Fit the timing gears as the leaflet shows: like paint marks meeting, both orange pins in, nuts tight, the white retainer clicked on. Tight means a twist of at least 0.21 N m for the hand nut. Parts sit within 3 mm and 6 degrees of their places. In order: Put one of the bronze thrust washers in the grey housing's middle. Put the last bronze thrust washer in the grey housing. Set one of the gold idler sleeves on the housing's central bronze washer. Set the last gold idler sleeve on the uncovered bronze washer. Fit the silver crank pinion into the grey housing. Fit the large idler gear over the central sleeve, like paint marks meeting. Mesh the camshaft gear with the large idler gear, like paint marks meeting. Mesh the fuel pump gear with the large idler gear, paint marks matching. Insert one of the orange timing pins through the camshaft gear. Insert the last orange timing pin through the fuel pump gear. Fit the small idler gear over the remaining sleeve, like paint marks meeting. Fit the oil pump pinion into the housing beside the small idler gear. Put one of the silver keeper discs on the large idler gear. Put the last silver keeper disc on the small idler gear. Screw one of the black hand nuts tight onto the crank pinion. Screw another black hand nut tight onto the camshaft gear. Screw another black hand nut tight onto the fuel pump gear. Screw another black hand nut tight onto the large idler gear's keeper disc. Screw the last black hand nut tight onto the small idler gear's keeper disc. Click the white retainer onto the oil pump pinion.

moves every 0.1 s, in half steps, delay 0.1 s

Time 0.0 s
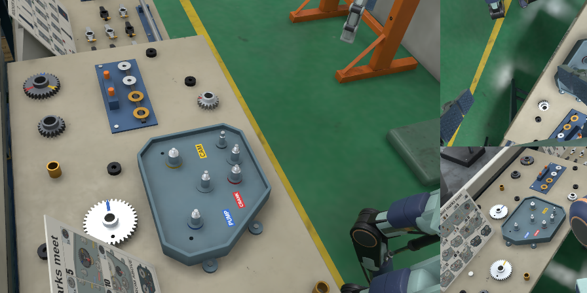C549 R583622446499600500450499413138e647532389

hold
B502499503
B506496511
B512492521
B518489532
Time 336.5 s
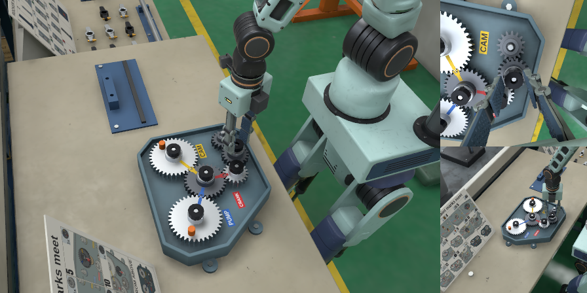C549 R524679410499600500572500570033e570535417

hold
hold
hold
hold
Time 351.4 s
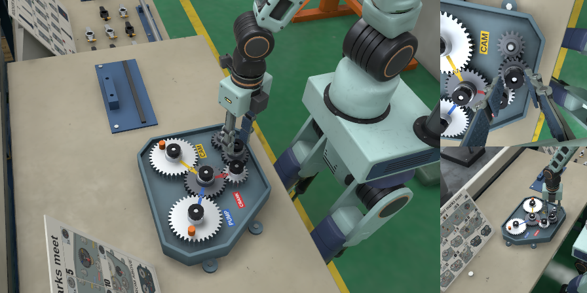C549 R523679410499600500572501569040e570535417

hold
hold
hold
R500500500500500500478
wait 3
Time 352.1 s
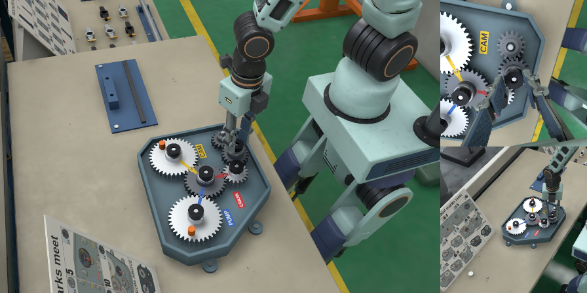C549 R524679410499600500572501569032e570535417

hold
hold
hold
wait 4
R499500498500500500515
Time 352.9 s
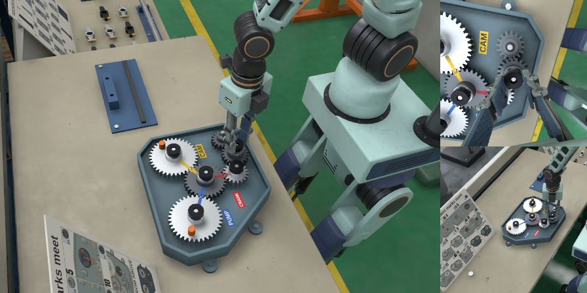C549 R524679410499600500572500569031e570535417

R499500498500500500509
hold
hold
R501500502
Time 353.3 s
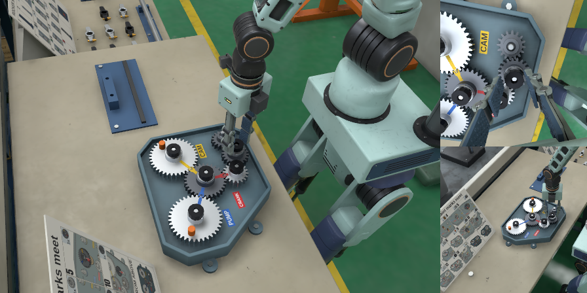C549 R524679410499600500572500569040e570535417

hold
hold
hold
R500500500500500500478
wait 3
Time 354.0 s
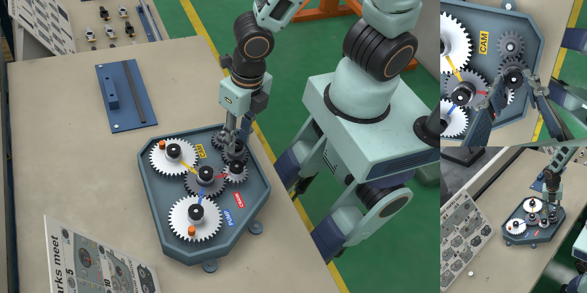C549 R524679410499600500572500569032e570535417

hold
hold
hold
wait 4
R499500498500500500515
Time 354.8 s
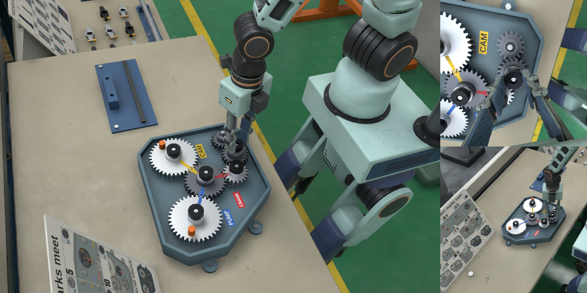C549 R524679410499600500572500569031e570535417

R499500498500500500509
R500500500
hold
hold
